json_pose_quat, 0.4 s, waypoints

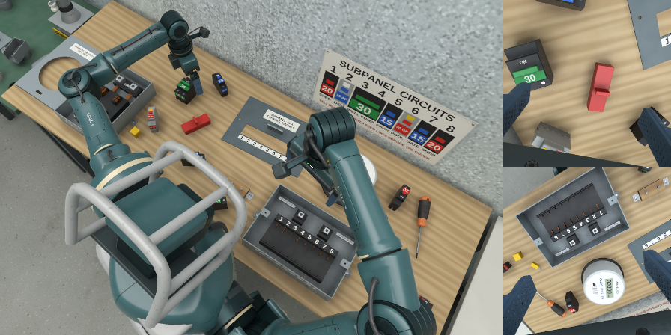R 347 -59 1255, 0 0 -100, 0 100 0, 110. L 409 491 1001, 2 -13 -99, -23 -97 12, 110. Base. Camera 49 -206 1977, 28 31 -91, 76 -65 1
{"right": {"position": [0.347, -0.059, 1.255], "rotation": [0.000, 0.000, 1.000, 0.001], "gripper": 0.110}, "left": {"position": [0.409, 0.491, 1.001], "rotation": [0.065, 0.991, -0.115, 0.019], "gripper": 0.110}, "base": [0.000, 0.000, 0.000]}

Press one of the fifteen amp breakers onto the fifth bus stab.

{"left": {"position": [0.427, 0.487, 0.994], "rotation": [0.020, 0.984, -0.175, 0.003]}}
